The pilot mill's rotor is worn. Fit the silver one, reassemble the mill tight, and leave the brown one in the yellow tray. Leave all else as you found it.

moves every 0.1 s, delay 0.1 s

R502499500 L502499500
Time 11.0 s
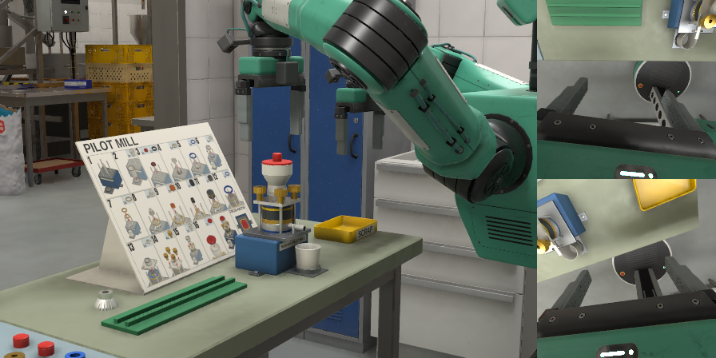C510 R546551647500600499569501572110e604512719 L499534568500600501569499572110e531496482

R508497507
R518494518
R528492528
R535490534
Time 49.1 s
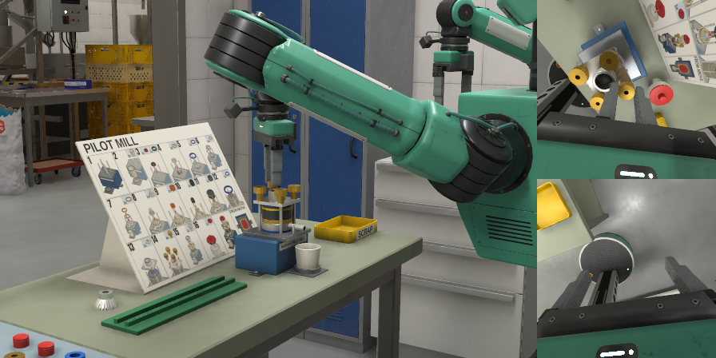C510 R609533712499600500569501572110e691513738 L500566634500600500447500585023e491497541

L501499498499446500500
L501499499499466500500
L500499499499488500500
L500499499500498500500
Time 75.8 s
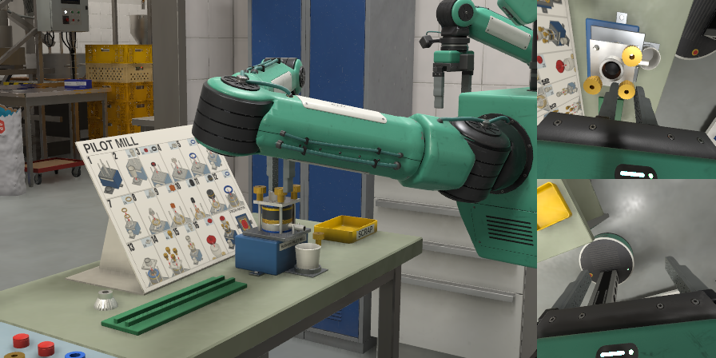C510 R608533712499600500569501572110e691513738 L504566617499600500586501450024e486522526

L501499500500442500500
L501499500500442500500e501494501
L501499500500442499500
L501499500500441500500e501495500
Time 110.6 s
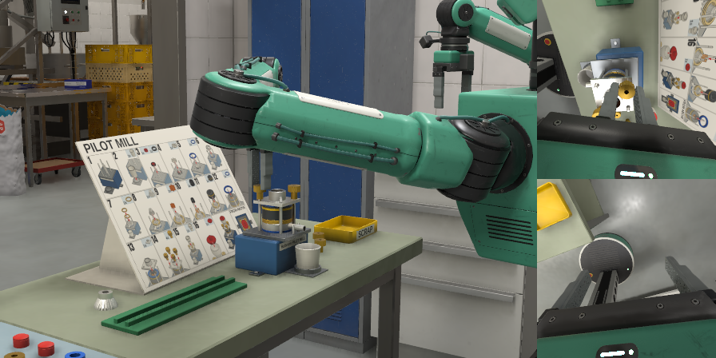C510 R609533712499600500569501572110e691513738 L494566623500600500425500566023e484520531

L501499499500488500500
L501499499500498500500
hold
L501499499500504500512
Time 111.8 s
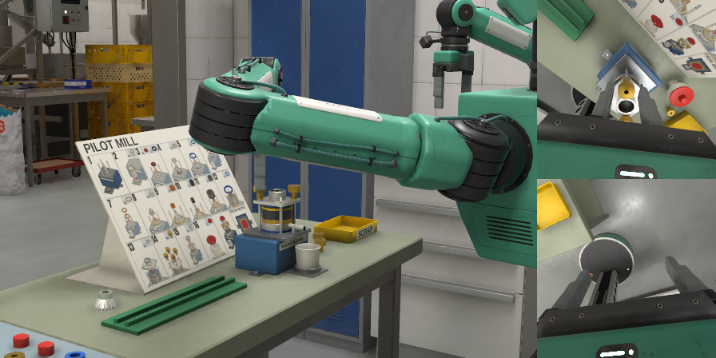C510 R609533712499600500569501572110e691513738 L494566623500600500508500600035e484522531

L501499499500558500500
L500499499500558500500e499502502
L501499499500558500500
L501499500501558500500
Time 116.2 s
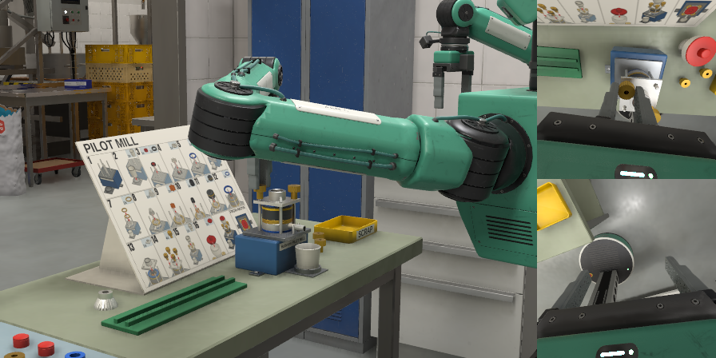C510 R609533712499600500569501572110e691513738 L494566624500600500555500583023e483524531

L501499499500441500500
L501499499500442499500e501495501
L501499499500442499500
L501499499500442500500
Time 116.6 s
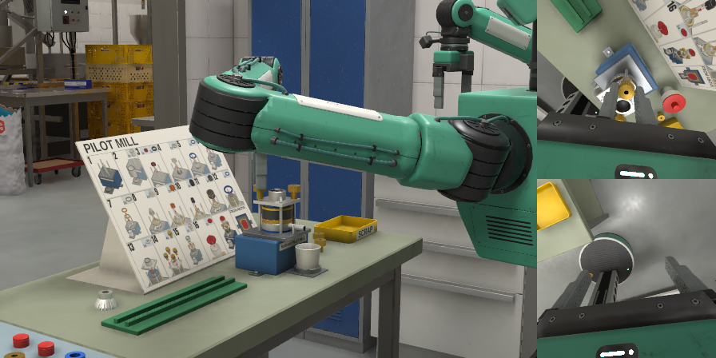C510 R608533712499600500569501572110e691513738 L494566623500600500471500596023e484522531

L501499499500442500500e501495501
L501499499500446500500
L501499499500466500500
L501499499500488500500
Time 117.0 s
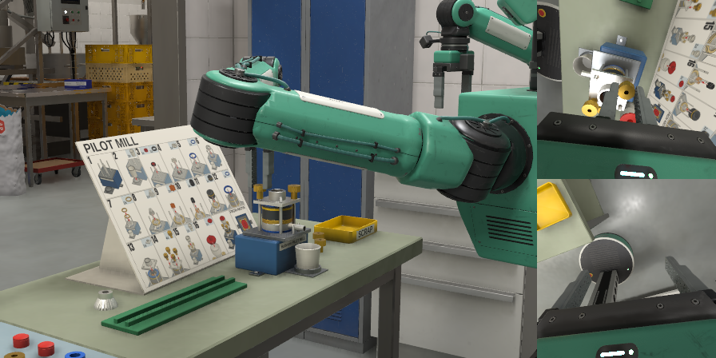C510 R609533712499600500569501572110e691513738 L494566623500600500411500545023e485520531

hold
hold
L501499500500524500512
L501499500500549500500e499502503
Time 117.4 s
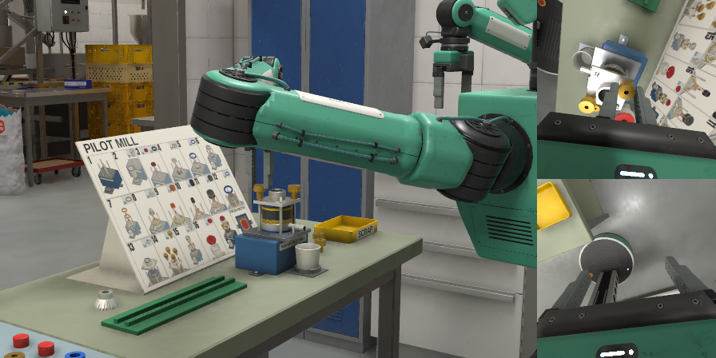C510 R609533712499600500569501572110e691513738 L494566623500600500411500545025e485520531

L501499499500558500500
L501499499500558500500
L501499499500558500500e498504502
L500499499500558500500
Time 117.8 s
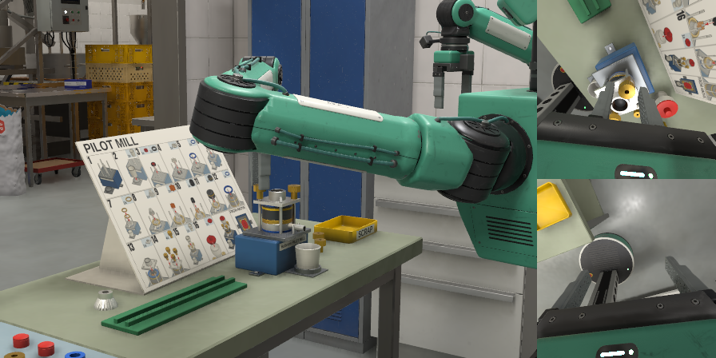C510 R609533712499600500569501572110e691513738 L494566623500600500476500597035e484522531

L500499499500558500500
L501500499500558500500e499504502
L501500500501558500500
L501499500501559500500
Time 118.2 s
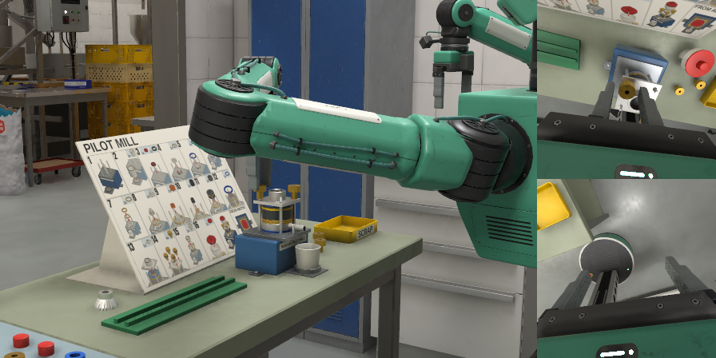C510 R609533712499600500569501572110e691513738 L494566623500600500559500580035e484524531

L501499499500559501500e498505503
L501499499500558501500
L501499499500558500500e499503502
L501500499500558500500
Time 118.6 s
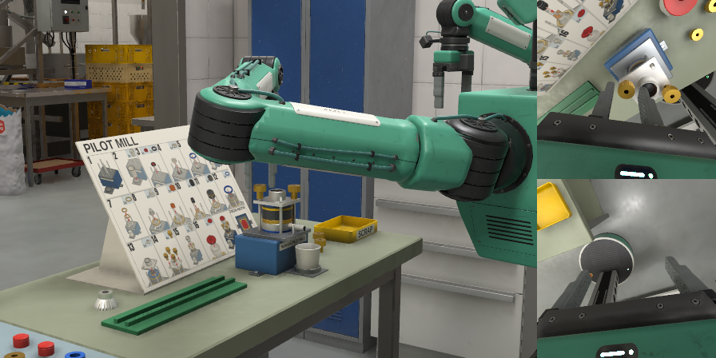C510 R609533712499600500569501572110e691513738 L494566623500600500600500505035e483526532

L500499499500558500500
L500499499500558500500e499503503
L501499500500558500500
L501499500501558501500
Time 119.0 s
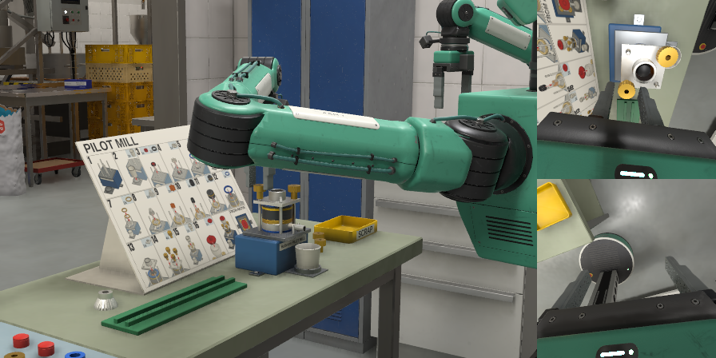C510 R608533712499600500569501572110e691513738 L494566623500600500568500426035e483528532

L501499499501559501500e499504501
L501499499500559500500
L501499499500558500500e499503503
L501500499500554500500
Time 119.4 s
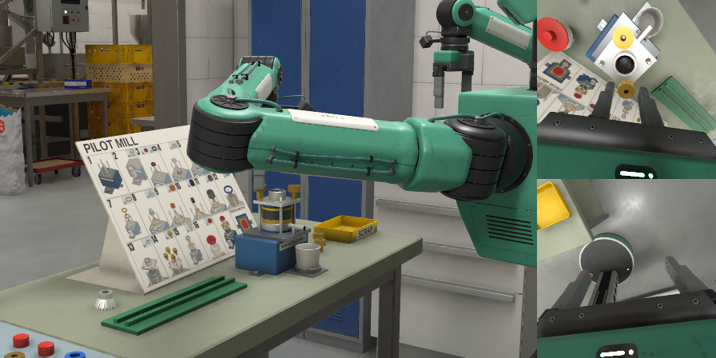C510 R609533712499600500569501572110e691513738 L494566623500600500486500401035e482529533

L501499499500534500500
L501499500500512500500
hold
hold
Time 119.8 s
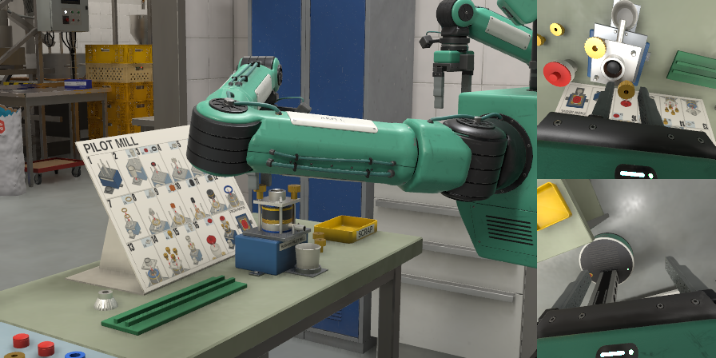C510 R609533712499600500569501572110e691513738 L494566623500600500447500415035e482531533

L501500499500476500465e501495500
L501500499500453500500
L501498499500444500500
L501498499500444500500
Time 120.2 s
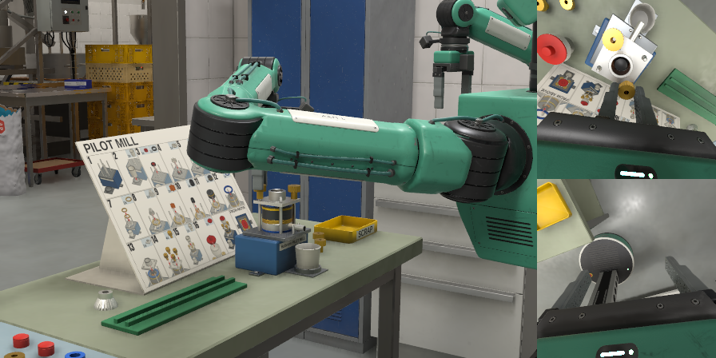C510 R609533712499600500569501572110e691513738 L494566623500600500490500401024e482529533

L501498499500444500500e500496500
L501498499500444500500
L501498499500444500500e501494500
L501498499500444500500
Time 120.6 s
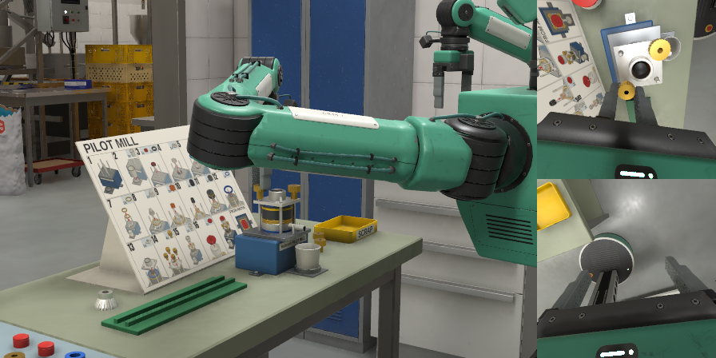C510 R609533712499600500569501572110e691513738 L494566623500600500568500426024e483528532

L501497499500443500500
L501497499500443500500e501493501
L501497499499444500500
L501496499499444500500
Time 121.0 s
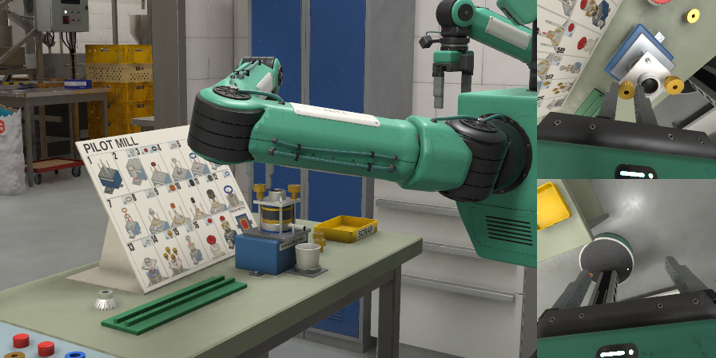C510 R608533712499600500569501572110e691513738 L494566623500600500600500503024e483526532

L501496499500444500500
L501495499500444500500e501493500
L501495499500444500500e502490500
L501495499500444500500
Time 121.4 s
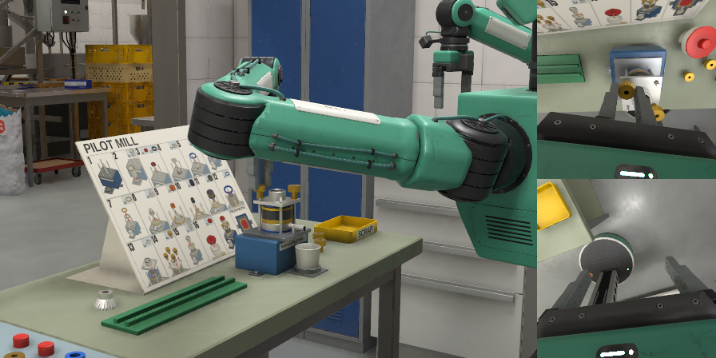C510 R608533712500600500569501572110e691513738 L494566623500600500564500577024e483524532

L501494499500444500500
L501494499500444500500
L501496499500444500500e501493501
L501499499500447500500e501494501
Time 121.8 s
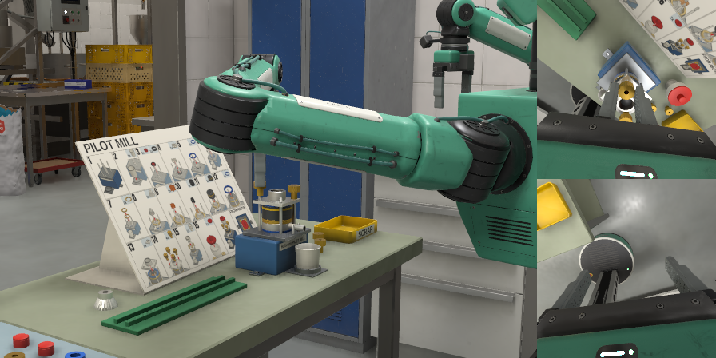C510 R609533712499600500569501572110e691513738 L494564623500600500485500599024e484522531

L501499499500467500500
L501500499500489500500
hold
L501499499500500500500
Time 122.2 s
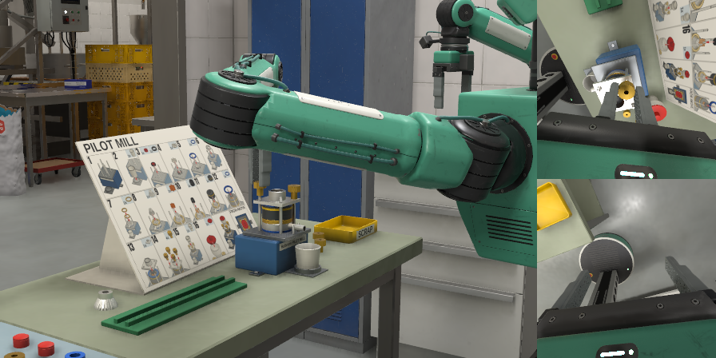C510 R608533712499600500569501572110e691513738 L494564623500600500448500585024e484520531

L501497499
L500485500
L502471500500503500500
L511463504500517500500
L522466509500532500500e501483517
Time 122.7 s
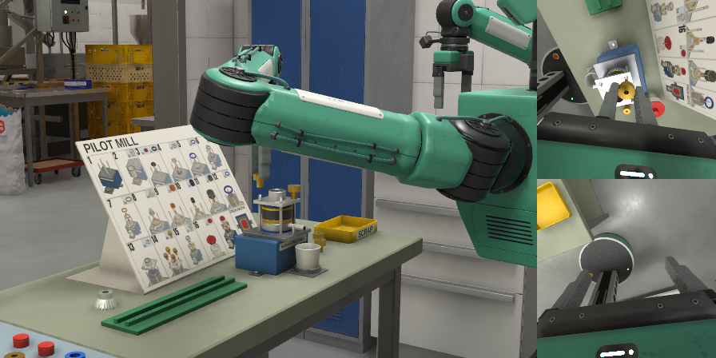C510 R608533712499600500569501572110e691513738 L494556624500600500452500588024e485517533

L532485514500543500500e498490522
L539507516500550500500e495500525
L540518516500553500500e494505528
L537519516500553500500e495505529
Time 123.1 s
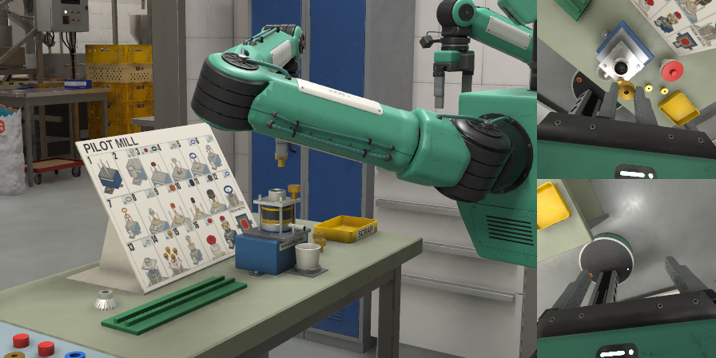C510 R609533712499600500569501572110e691513738 L507552629500600500508500600024e484515540

L536520515500553499500e495507530
L535522514500553499500e495510530
L532527513501553500500e495515529
L529534511501552500500e496520529
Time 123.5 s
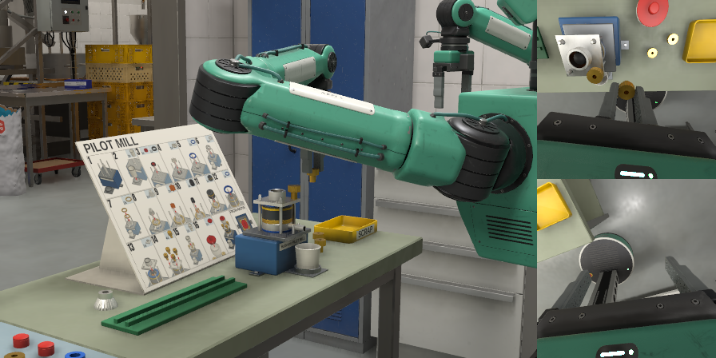C510 R609533712499600500569501572110e691513738 L522561636500600499577501563024e482517553

L522542508500548500500e495525523
L515547505500542499500e496528517
L508548501500528499500e496527508
L502545499501513500500
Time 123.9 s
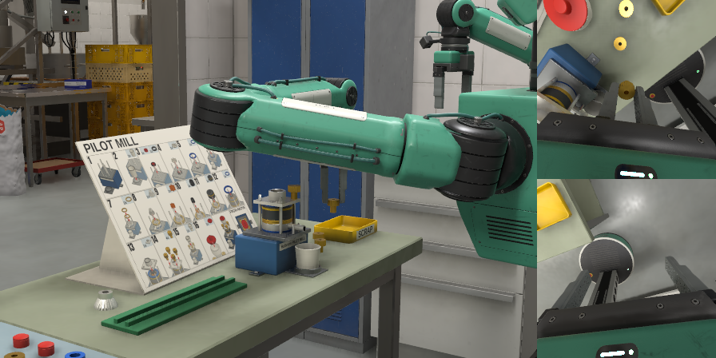C510 R609533713499600500569501572110e691513738 L532579641500600499600500496024e480527563

L501536499
L501526499
L500514499
L500504499500500500500
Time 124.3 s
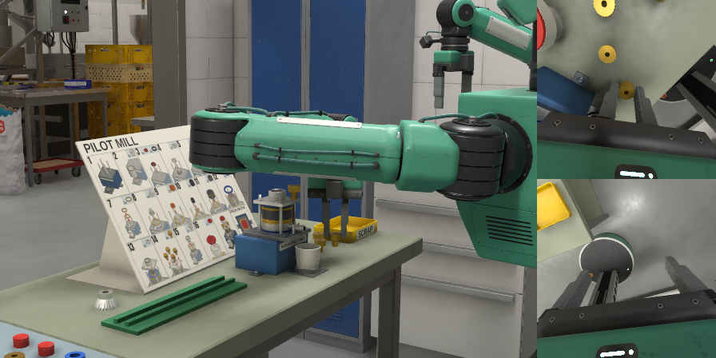C510 R609533712499600500569501572110e691513738 L532596641500600500599500484024e479536565

hold
hold
hold
L500506499
L501513499
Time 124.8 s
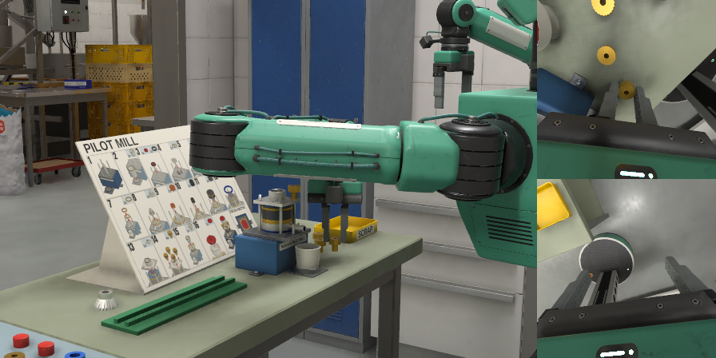C510 R609533712499600500569501572110e691513738 L532597641500600500599500484024e479537565

L501510499
L500503499
hold
hold
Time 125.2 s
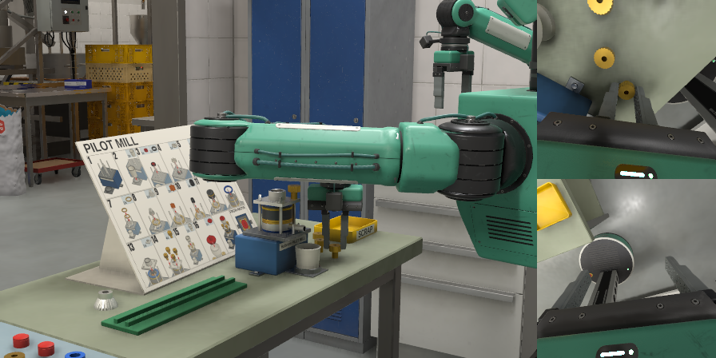C510 R609533712499600500569501572110e691513738 L532601641500600500599500484024e479539565

L500500499500500500512
hold
hold
hold
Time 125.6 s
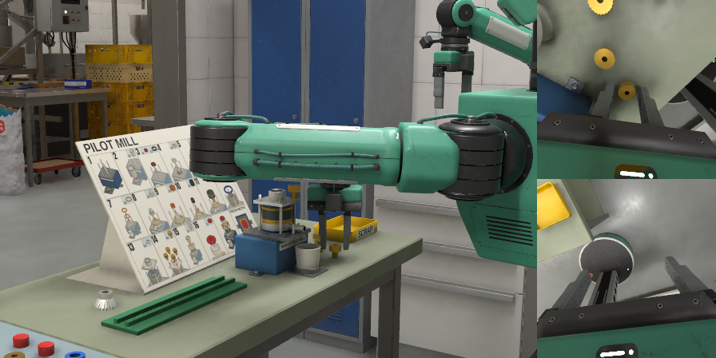C510 R609533713499600500569501572110e691513738 L532602641500600500599500484036e479539565

L501497499
L501485499
L500472499
L500460499e502476499
L500454499500504500500e502474498
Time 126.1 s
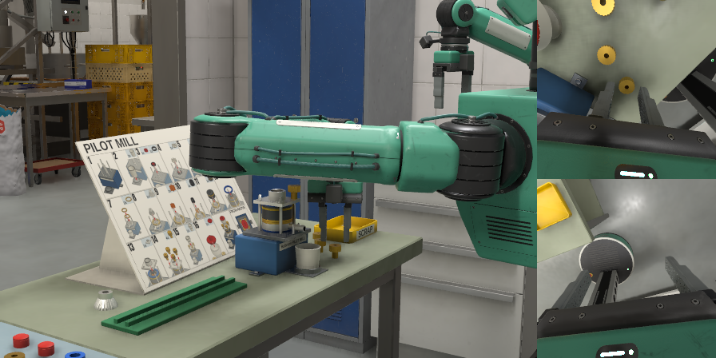C510 R609533712499600500569501572110e691513738 L532595641500600500599500484036e479537564

L498455498500522500500
L495460496500540500500
L492468495500549500500
L490474493501551501500
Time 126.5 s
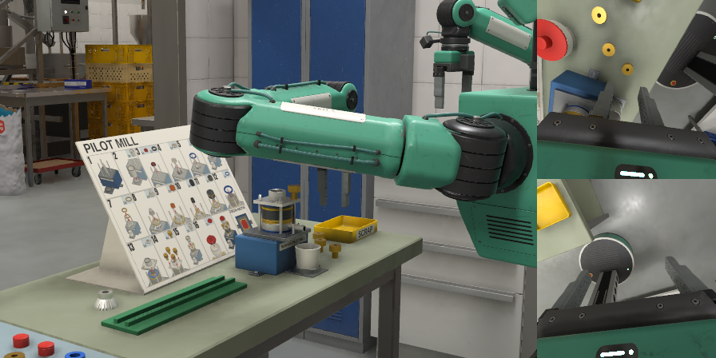C510 R609533713499600500569501572110e691513738 L531576640500600500589500454036e480528563

L488479491501551500500e500500488
L487481490500551500500e500500488
L486483490500552501500e499502487
L485485489500552501500e499505487
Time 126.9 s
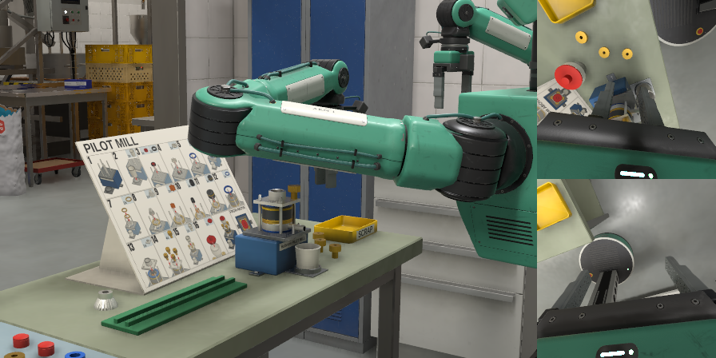C510 R609533712499600500569501572110e691513738 L526566637500600500532500405036e480527557

L484486489500551500500e499506486
L483486489500551500500e500505488
L482486487500551501500e502494482
L481489486500551501500e502495480
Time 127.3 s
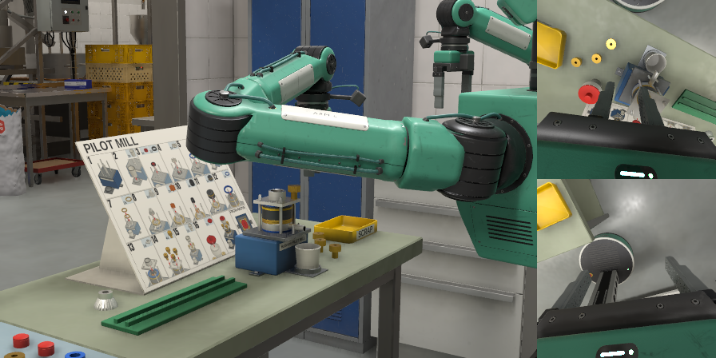C510 R609533712499600500569501572110e691513738 L518560632500600500448500415036e480528549

L483501487500550500500e501506483
L486516490500545500500
L491522494500528500500
L497520497500510500500
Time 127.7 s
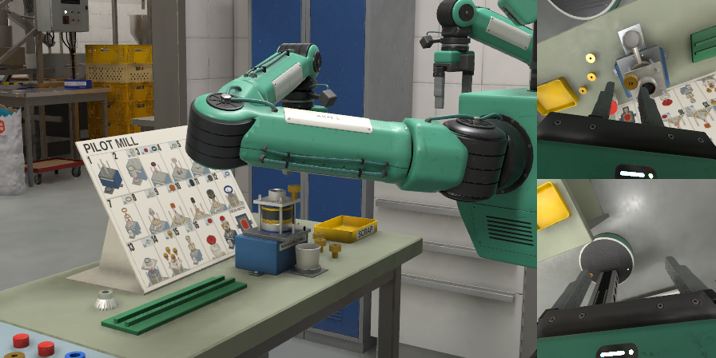C510 R609533712499600500569501572110e691513738 L512561627500600500407500463036e480531543

L501511499
L502503499
hold
hold
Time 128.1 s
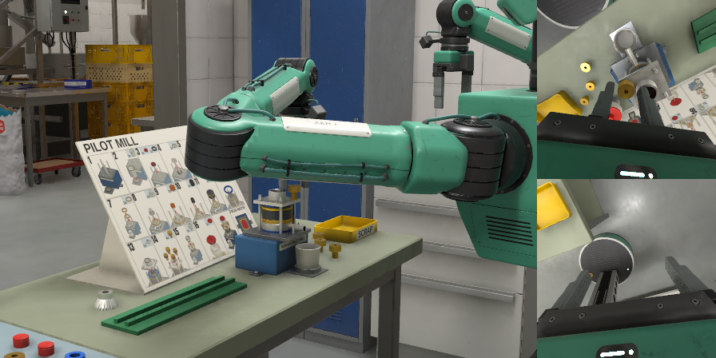C510 R609533712499600500569501572110e691513738 L511567627500600500404500471036e480534542

L500499500500477500464
L500499500500455500500e500496499
L501499499500447500500
L501499499500446500500e501493499
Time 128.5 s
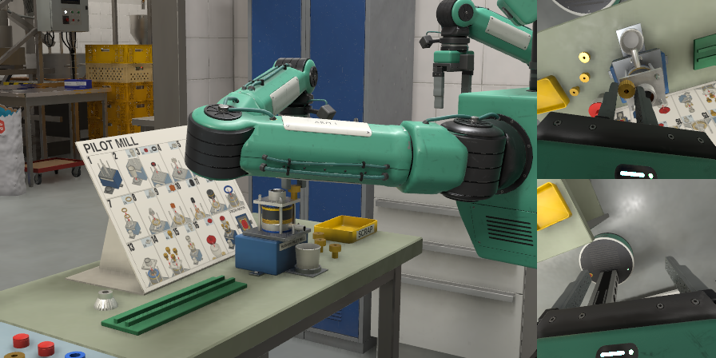C510 R609533712499600500569501572110e691513738 L511567627500600500419500441024e480533542

L501499499500445500500
L501499499500445500500
L501499499500446500500e501494499
L501499499500446500500
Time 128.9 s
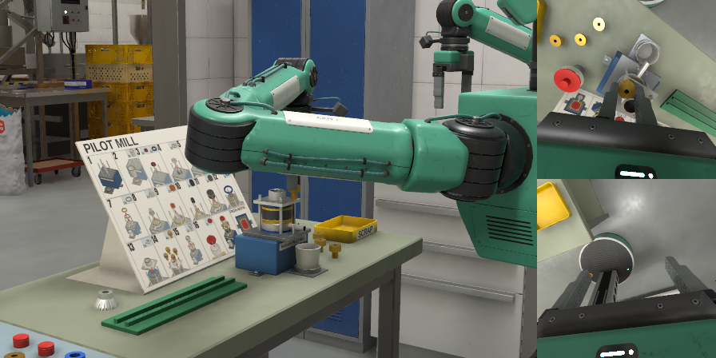C510 R609533712499600500569501572110e691513738 L510567627500600500488500401024e481531541

L501499500500445500500
L501499500500445500500e501494501
L501499500500446500500
L501499500499446500500
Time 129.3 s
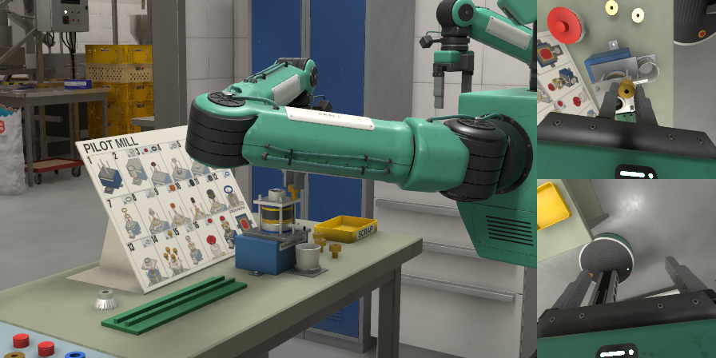C510 R609533712499600500569501572110e691513738 L511567627500600500565501424024e481528540

L501499500500446500500e501493501
L501499500500445500500
L501499500500445500500
L501499500500446500500e501494499
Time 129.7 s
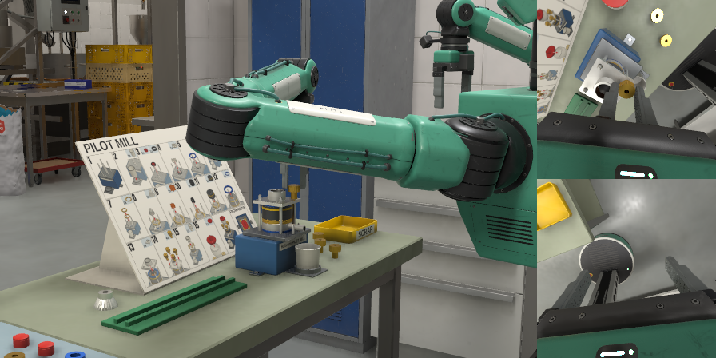C510 R609533712499600500569501572110e691513738 L511566627499600500600501496024e482525539

L500499500500446500500
L500499500500446500500
L500499500500445500500e501494499
L500500500500445500500
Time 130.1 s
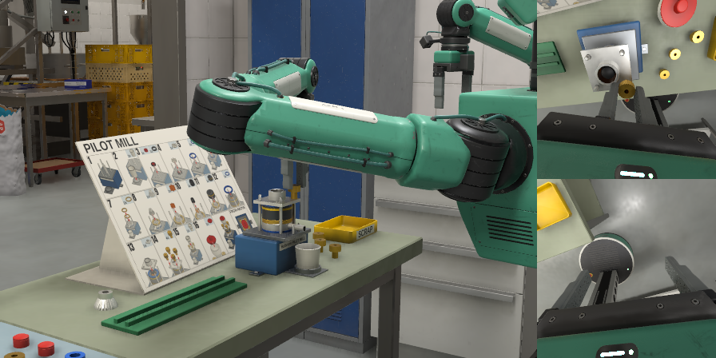C510 R609533712499600500569501572110e691513738 L511566627500600499572500570024e482523539

L500500500500446500500e502492499
L500500500500446500500
L500500500500445501500
L500500500500445500500
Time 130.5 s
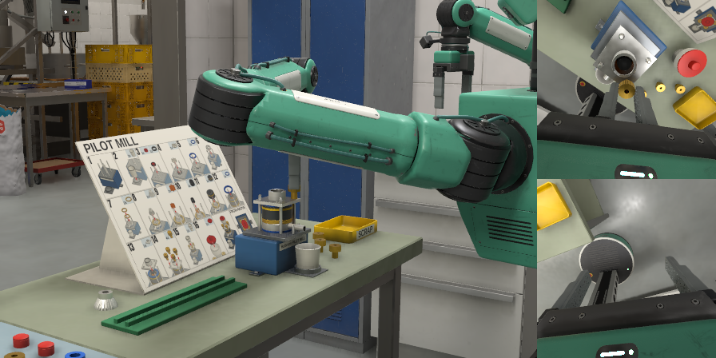C510 R609533712499600500569501572110e691513738 L511566627500600500498500600024e483520538

L500500499500446500500e502493500
L500500499500450500500
L500500499500468500500
hold
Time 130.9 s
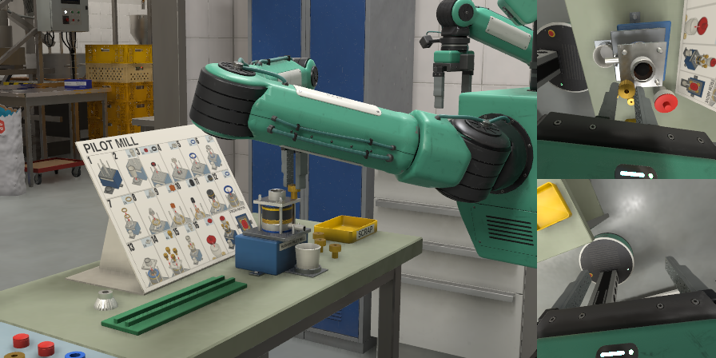C510 R609533712499600500569501572110e691513738 L511566627500600500427500568024e484517538

hold
hold
L500500499500524500512
L500500499500549500500e499503503
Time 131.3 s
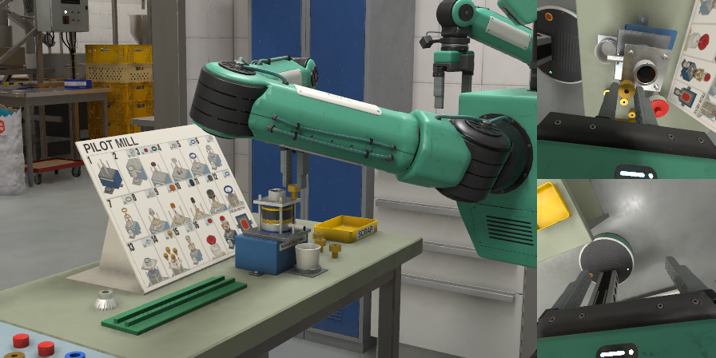C510 R609533712499600500569501572110e691513738 L511566627500600500420500560024e484517538

L500499499500558500500
L501499499500558501500
L501499499500558500500
L501499499500558500500e498506502
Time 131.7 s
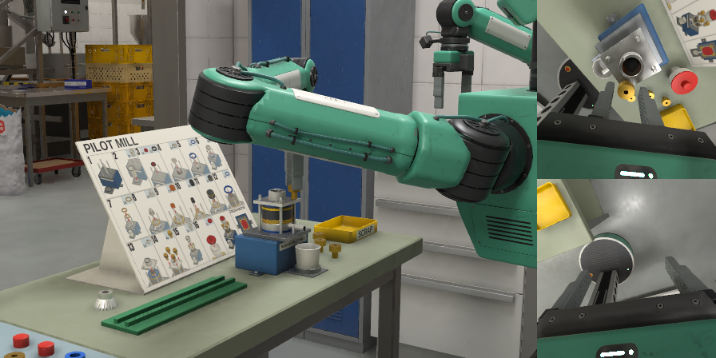C510 R609533712499600500569501572110e691513738 L511566627500600500487500599036e483520538

L500499499500558500500
L501499499500558500500
L501500500501558500500e498507501
L501500499501558500500
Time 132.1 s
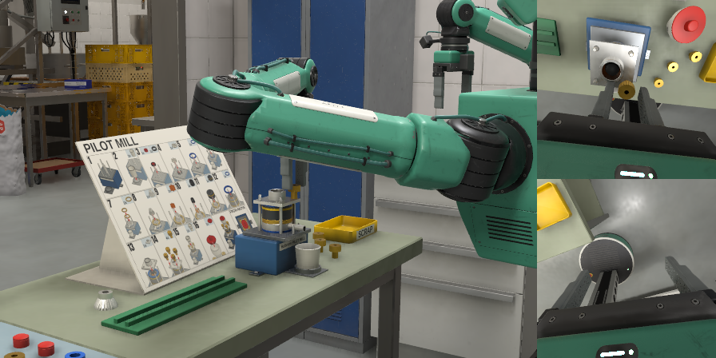C510 R609533712499600500569501572110e691513738 L511566627500600500568500573036e482523539

L501499499500558500500
L501499499500558501500e499504504
L501499500500558500500
L501499499500559500500
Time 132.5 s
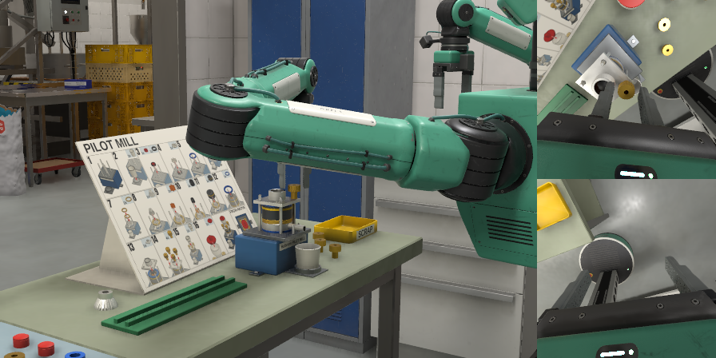C510 R609533712499600500569501572110e691513738 L511566627500600500600500494036e482526539

L500500499500559500500
L500500499501558500500e499506502
L501499499501558500500
L501499499500558501500
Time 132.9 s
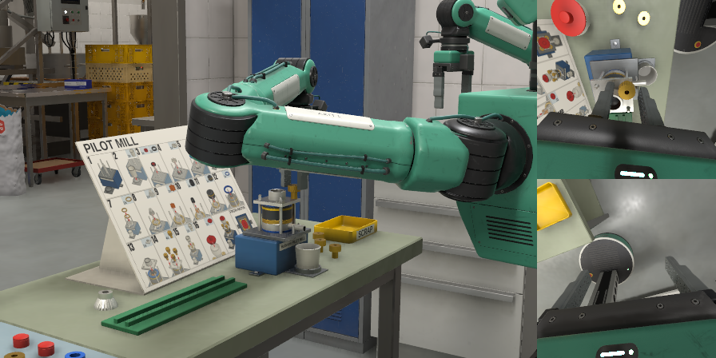C510 R609533712499600500569501572110e691513738 L511567627500600500559500419036e481529540

L501499499500558501500e499504503
L501499499500558500500
L501499499500558500500
L500500499500558500500e499505502
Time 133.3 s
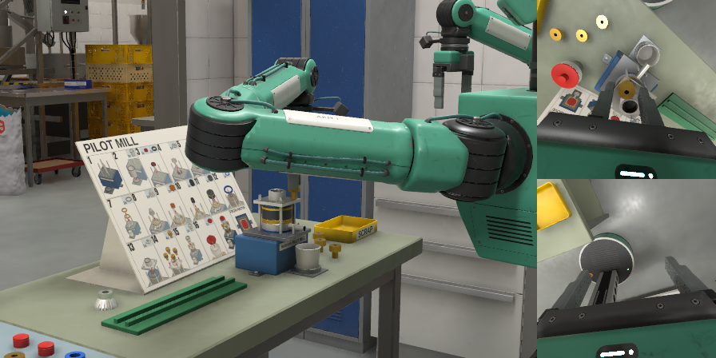C510 R609533712499600500569501572110e691513738 L511566627500600500475500403036e481531541

L500500499501558500500
L501499500501558500500
L501499499500558500500e499506504
L501499499500554500500
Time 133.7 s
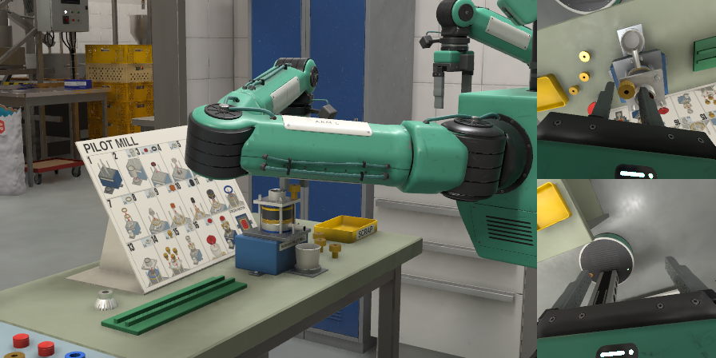C510 R609533712499600500569501572110e691513738 L511566627500600500410500457036e480534542

L501499499500534500500
L501500499500512500500
hold
hold
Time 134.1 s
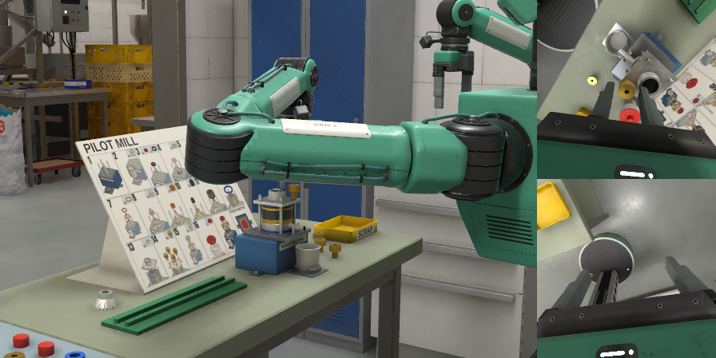C510 R609533712499600500569501572110e691513738 L511566627500600500400500508036e480535542

L500499499500476500464
L500499499500451500500e501493499
L501499499500442500500
L501499499500442500500
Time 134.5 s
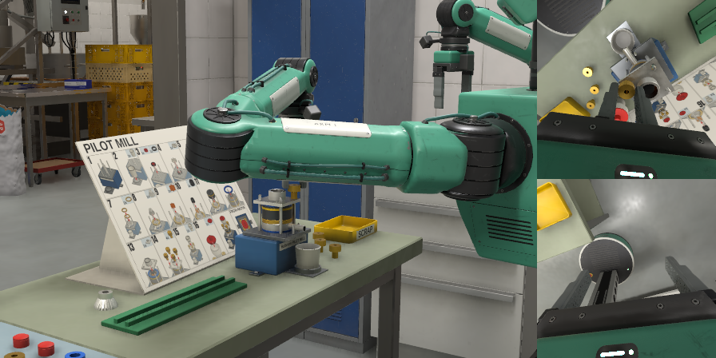C510 R609533712499600500569501572110e691513738 L511566627500600500404500473024e480534542

L501499499500442500500e501494500
L501499499500442500500
L501499499500442500500
L501499499500442500500e501494500
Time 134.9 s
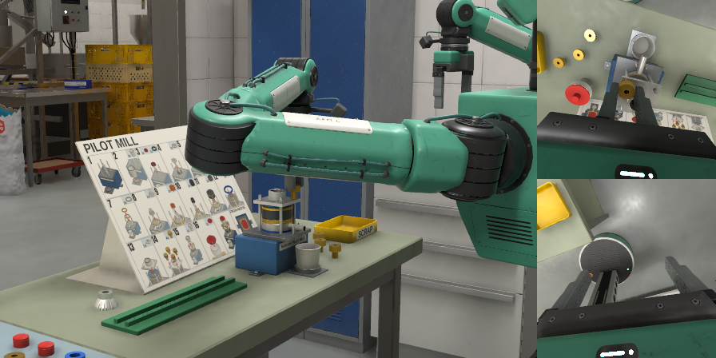C510 R609533712499600500569501572110e691513738 L511566627500600500460500408024e480532541

L501499500500442500500
L501499500500441500500e501492500
L501499500500441500500
L501499500500442499500
